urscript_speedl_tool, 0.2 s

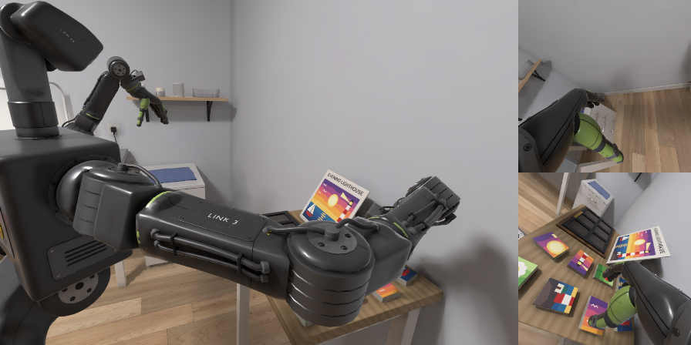R 265 371 526, -1 100 0, -30 0 95, 79, tips 15 0 124, 24 94 125, 6 94 125, -10 40 66, -21 39 60. L -416 141 1055, 0 100 0, -59 0 -81, 96, tips 15 12 123, 21 -106 124, 4 -106 125, -13 -107 122, -28 -104 102. Base. Camera 447, 1 30 95, 100 -3 0

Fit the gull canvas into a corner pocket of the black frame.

speedl(in_tool([-0.082, -0.098, 0.106, 0.01, -0.03, -0.33]), a=5) # right
rq_move(44) # right
set_thumb([0.000, 0.000, 0.000]) # right
set_index([0.000, 0.000, 0.000]) # right
set_middle([0.000, 0.000, 0.000]) # right
set_ring([0.000, 0.000, 0.000]) # right
set_little([0.000, 0.000, 0.000]) # right
speedl(in_tool([0.002, -0.001, 0.000, 0.00, 0.00, 0.00]), a=5) # left
rq_move(0) # left
set_thumb([0.000, 0.000, 0.000]) # left
set_index([0.000, 0.000, 0.000]) # left
set_middle([0.000, 0.000, 0.000]) # left
set_ring([0.000, 0.000, 0.000]) # left
set_little([0.000, 0.000, 0.000]) # left
set_base([0.000, 0.000, 0.00])
